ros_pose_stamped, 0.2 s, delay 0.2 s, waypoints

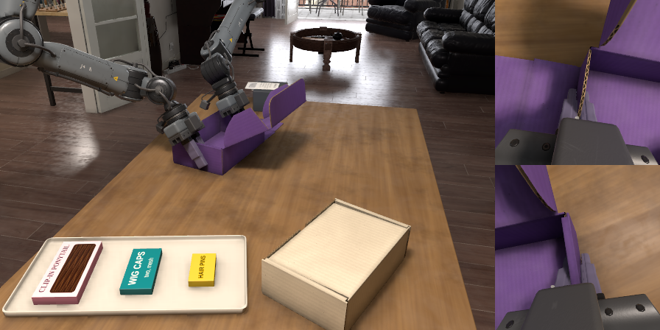R 297 -120 28, 57 0 -82, 0 -100 0, 14. L 297 114 21, 51 0 -86, 1 -100 0, 6. Base. Camera 902 -964 552, -43 77 -46, 87 49 -1
right_pose: {position: {x: 0.2972, y: -0.1203, z: 0.0284}, orientation: {x: -0.955, y: 0.002, z: -0.298, w: 0.001}}
right_gripper: {position: 0.0140}
left_pose: {position: {x: 0.2974, y: 0.1142, z: 0.0206}, orientation: {x: -0.964, y: -0.004, z: -0.267, w: 0.001}}
left_gripper: {position: 0.0064}
base: {forward: 0.0000, left: 0.0000, turn_left: 0.000}

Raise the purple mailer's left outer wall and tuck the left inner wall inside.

right_pose: {position: {x: 0.2971, y: -0.1200, z: 0.0238}, orientation: {x: -0.952, y: 0.003, z: -0.305, w: -0.002}}
right_gripper: {position: 0.0002}
left_pose: {position: {x: 0.2969, y: 0.1140, z: 0.0205}, orientation: {x: -0.964, y: -0.003, z: -0.268, w: 0.001}}
left_gripper: {position: 0.0264}
base: {forward: 0.0004, left: 0.0000, turn_left: 0.000}
